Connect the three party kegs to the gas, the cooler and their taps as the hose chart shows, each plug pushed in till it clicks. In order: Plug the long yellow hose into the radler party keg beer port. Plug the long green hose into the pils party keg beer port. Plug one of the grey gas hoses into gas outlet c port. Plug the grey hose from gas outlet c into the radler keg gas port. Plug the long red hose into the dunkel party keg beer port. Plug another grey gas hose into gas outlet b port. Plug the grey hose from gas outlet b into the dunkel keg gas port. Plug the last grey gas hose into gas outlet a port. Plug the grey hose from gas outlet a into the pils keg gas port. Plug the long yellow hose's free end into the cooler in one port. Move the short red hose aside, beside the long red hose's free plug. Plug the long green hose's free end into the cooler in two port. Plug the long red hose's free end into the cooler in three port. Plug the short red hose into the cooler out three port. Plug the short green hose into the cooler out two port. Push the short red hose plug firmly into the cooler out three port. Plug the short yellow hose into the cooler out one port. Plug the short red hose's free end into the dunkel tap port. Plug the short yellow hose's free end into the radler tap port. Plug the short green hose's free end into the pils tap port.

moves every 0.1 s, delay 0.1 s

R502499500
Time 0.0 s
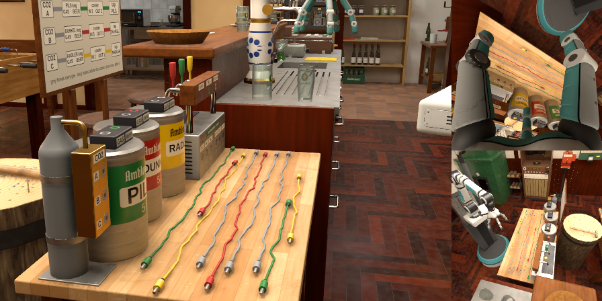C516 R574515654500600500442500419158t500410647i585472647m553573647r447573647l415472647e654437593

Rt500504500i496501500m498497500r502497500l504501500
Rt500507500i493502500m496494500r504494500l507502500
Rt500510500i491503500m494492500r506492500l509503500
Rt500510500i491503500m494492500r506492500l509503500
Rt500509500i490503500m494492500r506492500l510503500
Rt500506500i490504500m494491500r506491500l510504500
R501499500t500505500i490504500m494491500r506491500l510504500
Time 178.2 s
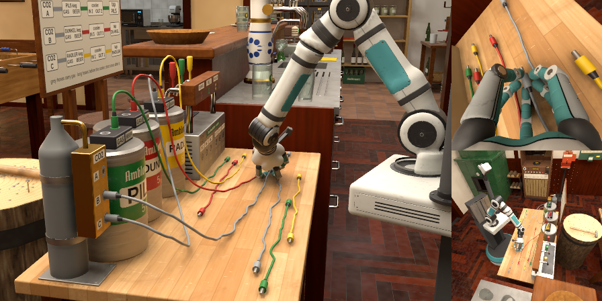C516 R538628664516569571485572433022t500479646i519494646m512513645r487515645l482494646e581501598

Rt500509496i488504494m492493495r508491495l512504494
Rt500513493i482506489m488487490r512486490l518506489
Rt500512494i485505491m488488491r512486490l515505490
hold
hold
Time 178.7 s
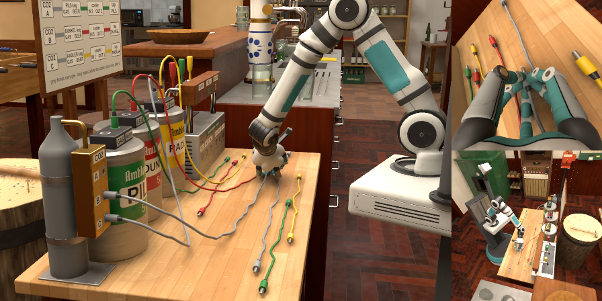C516 R538629664516569571485573433013t500485643i513495643m511509643r490511644l487496643e580501598

Ri486505492l514505491
Rm488489491
R501498501t500510495i486505491
R501494501
R501488501
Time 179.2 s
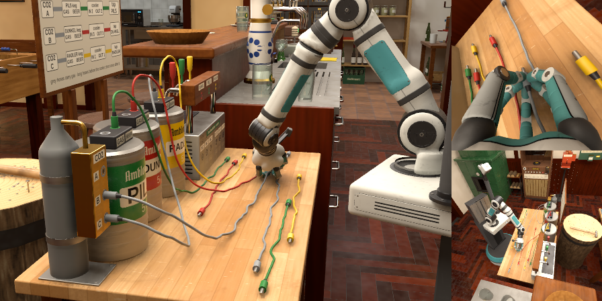C516 R538628664516569571485573433013t500485644i513495644m511509644r490511644l487496644e580501598

R501481500
R501476500
R501475500
R501480500
R501490500
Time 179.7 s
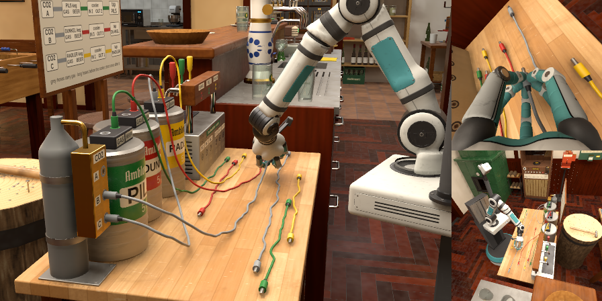C516 R538619664516568571485573433013t500486644i513496644m511509644r490511644l487496644e587496595

hold
hold
hold
R502510501
R502522501
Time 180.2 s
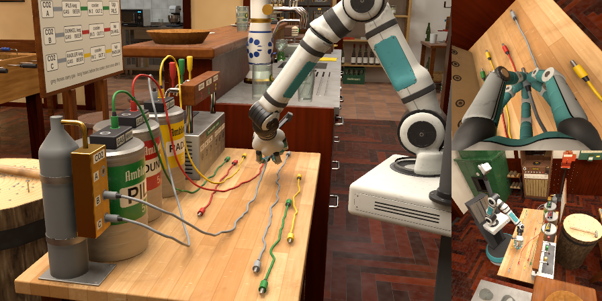C516 R538616664516568571485573433013t500486644i513496644m511509644r490511644l487496644e588495594

R501527500
R501524500
R501514500
R501504500
hold
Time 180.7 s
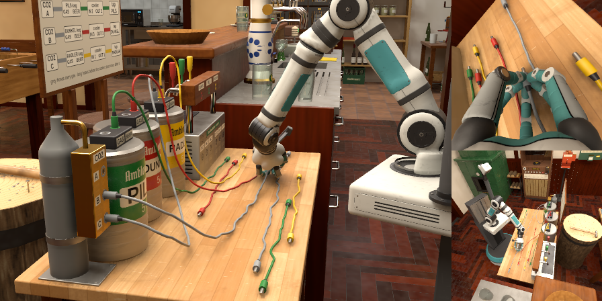C516 R538628665516568571485573433013t500486644i513496644m511509644r490511644l487496644e581501598

hold
Rt500507496i489504493m490491493r509490493l511504493
Rt500503499i496501498m497497498r503497498l504501498
Rt500499500i501500500m500501500r500501500l499500500
hold
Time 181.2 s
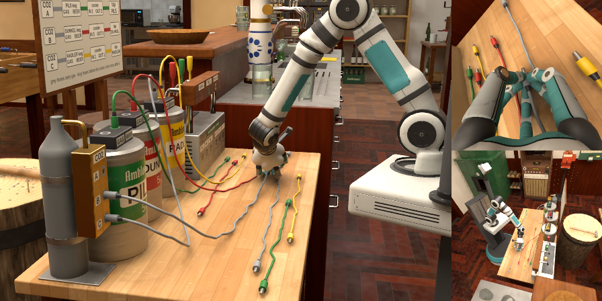C516 R538628664516568571485573433013t500485645i513496644m511509644r490511644l487496644e581501598

Rt500499499m500500499r500500499
Ri501500499m500500499r500500499l499500499
Rt500499500i501499500m500501500l499499500
Ri501499500m500501500r500501500l499499500
Rt500499500
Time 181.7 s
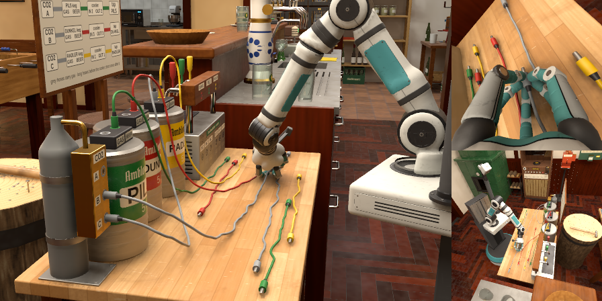C516 R538628665516568571485573433017t500484644i515495644m512511644r488513644l485495644e581501598

Rt500499500
R501499500t500499500r500500499
R501498500
Rr500499500
R501497500
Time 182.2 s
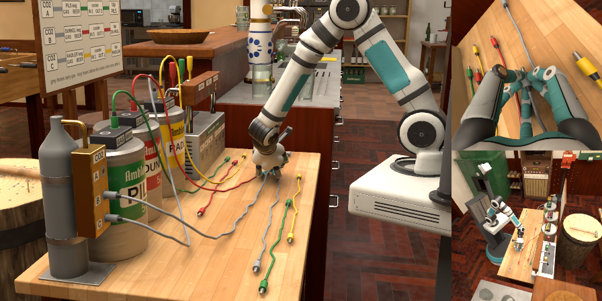C516 R538628665516568571485573433019t500482644i515494644m512511644r488514644l485495644e581500597

R501495500
R501492500
R501488500t500499500i502500500m501501500r500501499l498500500
R501486500t500494501i507498501m503506501r497506500l493498501
R502486500t500489502i512497502m505511501r494512501l488496502
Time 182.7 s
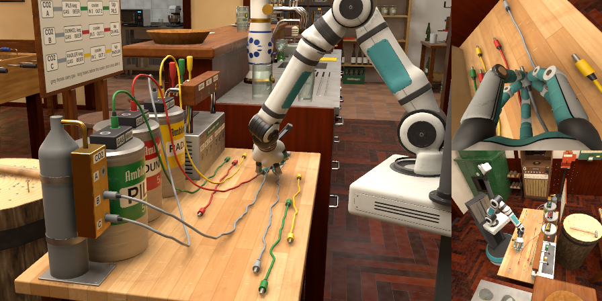C516 R538625664516568571485573433020t500482644i516494644m513512644r487514645l484495644e583499596

R501488501t500488502i513496502m505512502r493511502l487496502
R501491501m504509501r496508502
R501495500t500496500r498503501l495498501
hold
R501499500t500499500m501502500
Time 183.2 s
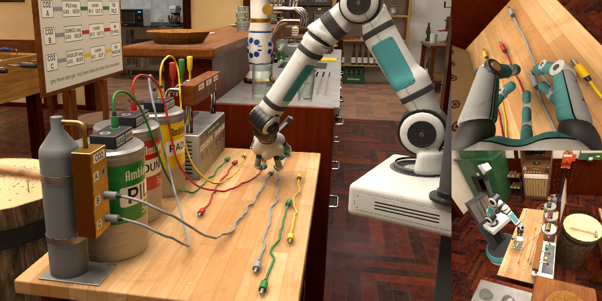C516 R538619664516568571485573433046t500469646i530490646m518525646r481526646l471490646e586497595

Rl499500500
R501498501r500501500
R502494501495500501500
R503490502488500502500
R503487503484501503500
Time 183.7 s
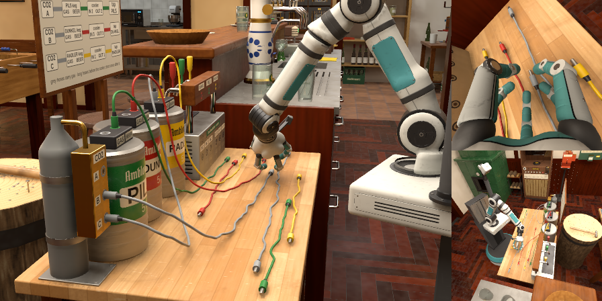C516 R538619664516570569485571431049t500468646i530490646m519526646r481526646l469490646e588496595

R501487503482501504500
R500489503482500504500
R500491503482500504500
R501493503482500504500
R501494503482500504500
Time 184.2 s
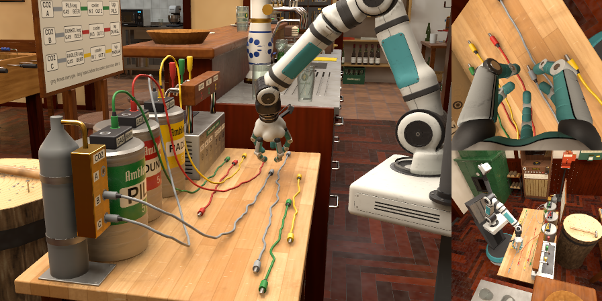C516 R538614665511589543480545413049t500468646i530490646m520526646r481527646l469490646e598492596

R502496502483500504500
R502498502485500504500
R502503502488499504500
R502509502490499503500
R502513502494500502500
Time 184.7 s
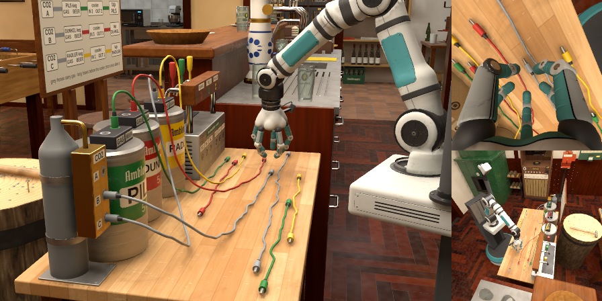C516 R538613666504599516479517404049t500468646i530490646m520526646r481527646l469490646e599493601

R501514502
R502512501
R502508501
R501504501
hold
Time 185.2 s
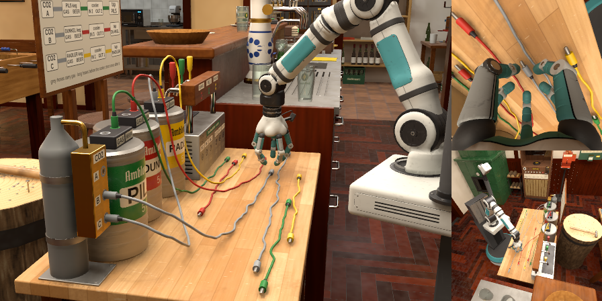C516 R539620666502599511478511403049t500468646i530490646m520526646r481527646l469490646e597495605

hold
hold
R500509497500503500500
R499519494500506500500
R499520496500505500500
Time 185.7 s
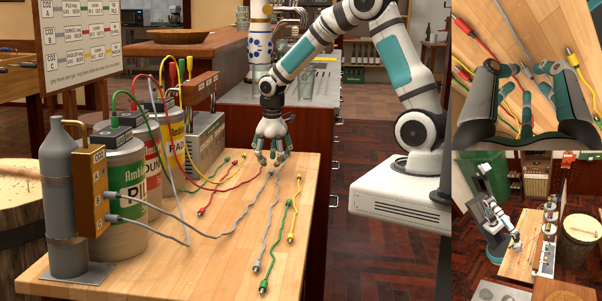C516 R538621666503599511477511403049t500468646i530490646m520526646r481527646l469490646e596495606

R500515499
R501510499
R501507499
R502504500
R502502500t500501500r500499500l501500500
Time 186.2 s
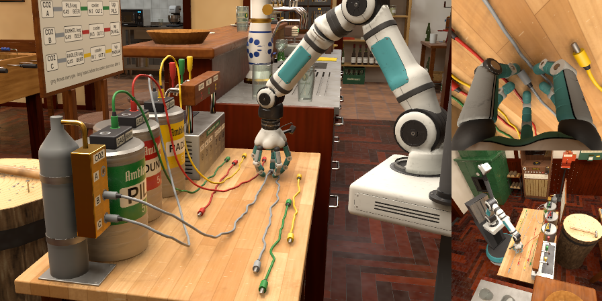C516 R538629665503599511472511405049t500468646i530490646m520526646r481527646l469490646e592498608

Rt500504500i496501500m497497500r502496500l504501500
R501502499500500500500t500508500i493502500m495494500r505493500l508502500
Rt500510500i490503500m494491500r506491500l510503500
R501503498500500500500t500503499i498501499m499498499r502498499l503501499
R501503498500500500500t500505498i494502497m497495497r504495497l506502497
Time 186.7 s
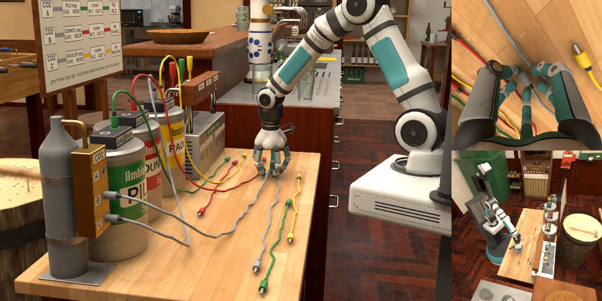C516 R538629665503599512472513405037t500473647i525492646m516522646r485521647l476492647e592498608

R501504498501500499500t500506498i495502498m497496498r503496498l505502498
R501503498501500499500
R501503498501500500500
hold
hold
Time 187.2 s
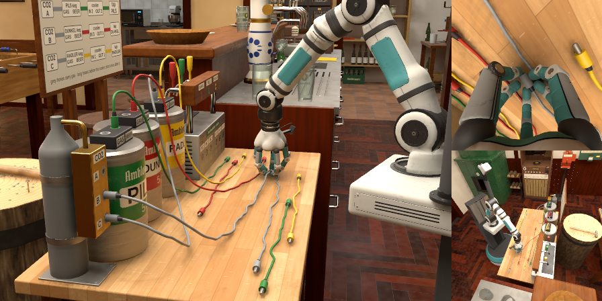C516 R538630665504599516472516405028t500475646i518494644m512517644r488516645l482494644e592498607

R502502497506500497500
R501502496513500495500t500503499i501500500m500501500r500501500l499500500
R500501495516500495500i502500501l498499501
R500500496517500496500t500501500i502499501m501502501r499502501
R500499497517500496500
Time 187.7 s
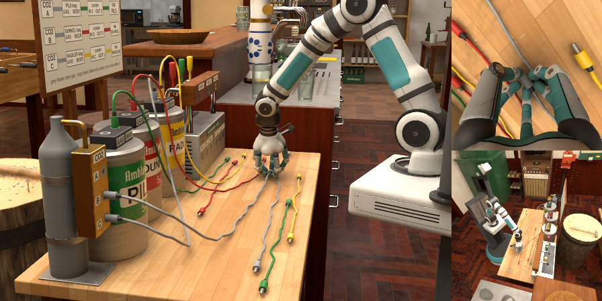C516 R538630664510594531474533409026t500476646i519494644m512516644r488515644l482494644e590497604

R500500497517500495500i501499501l499500501
R500500497517500495500m501502502
R501501497517500495500
R501501498518500495500
R501502498517500495500
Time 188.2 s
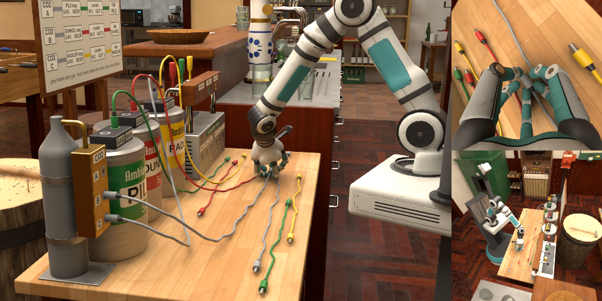C516 R538629663517579558478561424026t500476646i520493646m512516644r488516644l480494646e584499599

R501502499511499497500
hold
Rr499503502
hold
Rt500502500i498501499m499502501r501501501l502500499
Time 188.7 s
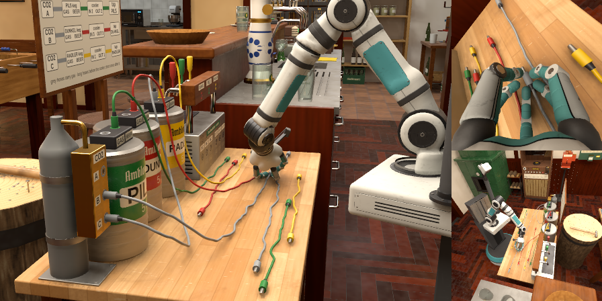C516 R537628662520569569481572434024t500477646i520493646m513514644r488514644l480494646e579502597

Rt500507497i492503496m495497498r505496497l508503496
R502502503t500512495i485505492m491491494r509490493l515505492
Rt500512494i484505491m490490492r510488491l516505491
Rt500509496i488504493m490491493r510490492l512504493
Rr510491493
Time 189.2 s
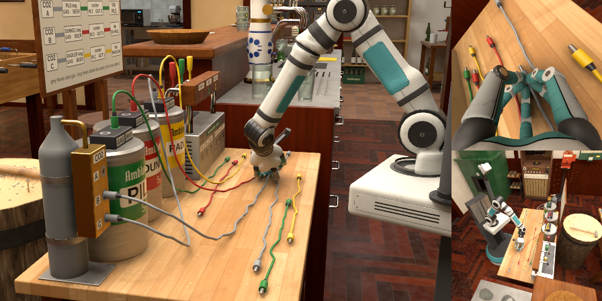C516 R538629663521569570481573434011t500487642i510496640m511509642r490509642l491497640e579502597

Ri491503495l509503495
Rt500505497m490493493r510491493
Ri491503495m490492493
Rt500506497i491503495l509503495
hold
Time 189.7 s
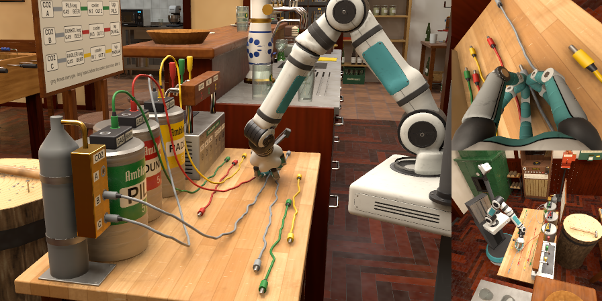C516 R538629663520568570482573434009t500488642i509497641m510508642r490508643l492497641e578502597

Ri491504495r510490492
Ri490504494m489491492l509504494
Rt500495505i510497506m501508504r498507504l490497506
Rt500497504
Rt500499503
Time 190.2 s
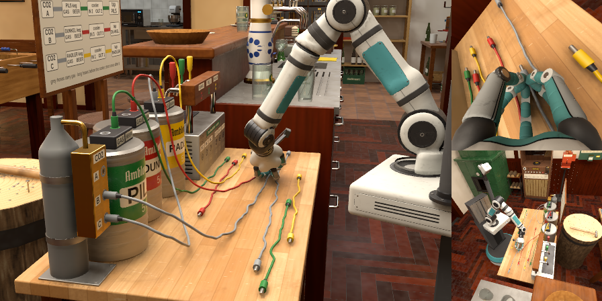C516 R538629663520568570482573434010t500487644i509496642m511509643r490509644l491497642e578502597

Rt500504501
Rt500505500
Rt500505500i501500500r500503501
Rt500505500
Rt500505500
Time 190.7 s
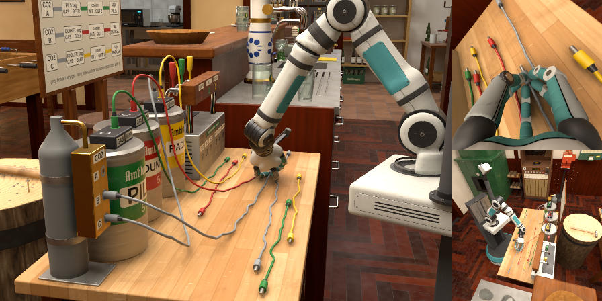C516 R538629663520568570482573434012t500490647i518494647m511511645r489512646l482494647e578502597

Rt500505500
Ri499501499m499504501r501501500l501501499
Rt500506496i491503496m494497498r506495497l509503496
Rt500506496i491503496r506494497l510503496
Rt500506496
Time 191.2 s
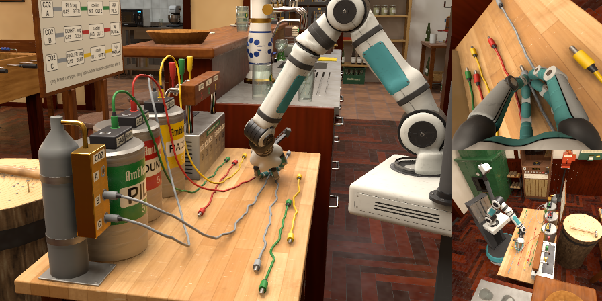C516 R538628663520568570482573434009t500494647i517495646m511511645r489512646l484495646e578502597

hold
hold
R501500500
R501497500
R501492500
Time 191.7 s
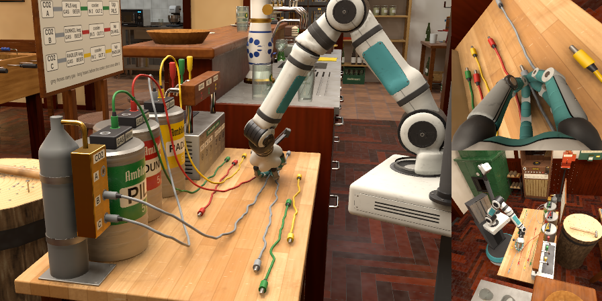C516 R537629663520568570482573435006t500496646i513496644m510510645r490510646l488496645e578502597

R502485500m495497498
R501478500t500505497i495501498m495496497r506496496l506501497
R501475500i494501497m494495496r506495496l507502496
R501476500t500506496i493502496m493494495r507494495l508502495
R501485500t500507496i492502496m492493494r508493494l509502495
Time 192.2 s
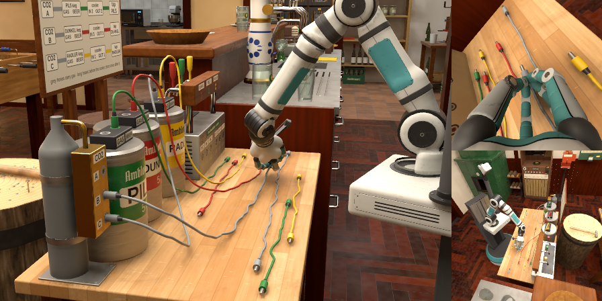C516 R537620663520568570481573434004t500497645i513496644m510510645r490510645l488497645e584498595

Ri491502495r508492493l510502494
R501499501t500508495i490502495m491491493r509491493l511502494
Ri489503494m490490492r510490492l512503493
Rt500509494i488503493m490490491r510489491l513503492
Rt500510493i488503492m489489490r511488490
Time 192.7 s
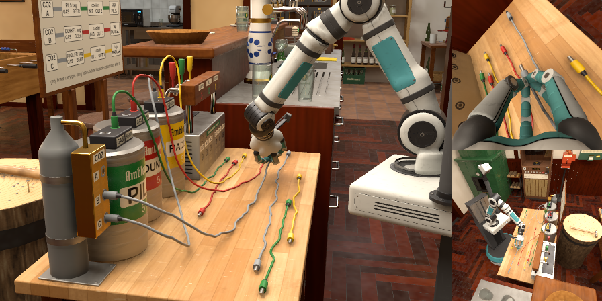C516 R537616663520568570482573434004t500498645i512497644m510510645r490510645l489497644e587496594

R501506500i487503492m488488490r512487490l515503491
R501516500t500511493i486504491m488487489r513486489l516504490
R501524500t500511493r513486488
R501526500
R501520500
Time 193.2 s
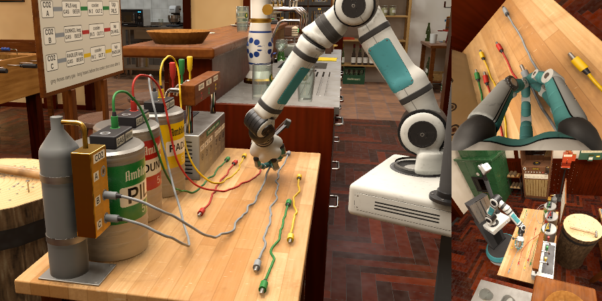C516 R537623663520568570482573434003t500499644i511498643m510510645r491510646l489498644e582499596

R501509500
R501501500500500501500
hold
hold
Rt500508494i488503492m489489490r511488489l513503491
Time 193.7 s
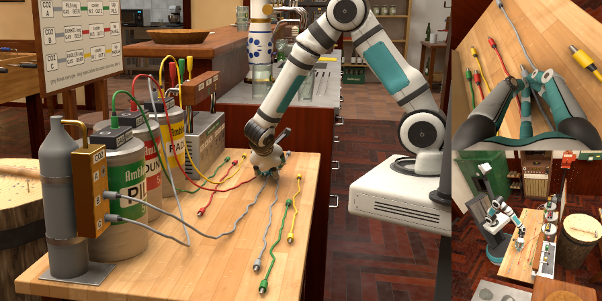C516 R537628663520568570481573435003t500499644i511498643m510510645r491510645l489498644e579502597

Rt500496499i496500498m494496496r506496495l504500497
Rt500483502i506497502m500505500r499505500l494497501
Rt500483502i510496503m503508502r497508502l490496503
Rt500484502m503509502r496509502
Rt500492501m503509502r497508502
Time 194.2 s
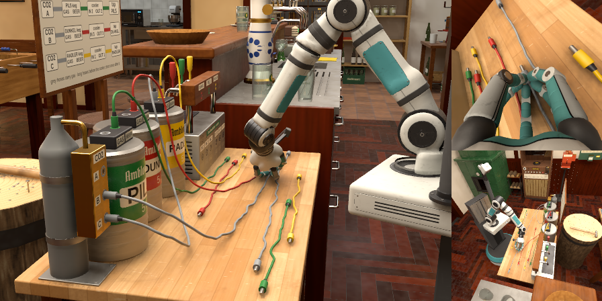C516 R537628663520568570481573435015t500486645i516495645m511512645r489512645l484495645e579502597

Rt500496501m503508502
hold
Rm502507502r498504501
Rm502507502r498504501
R502500500
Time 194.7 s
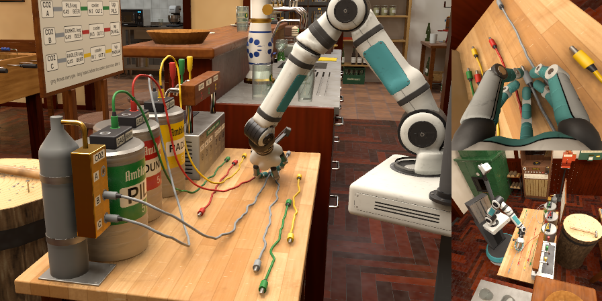C516 R537628663520568570481573434026t500478647i521493647m513516646r487517646l479493647e579501597

Rm502507503r498504502
R501499499
R501498499m502507502r499504502
R501495500
R502491500r500502501
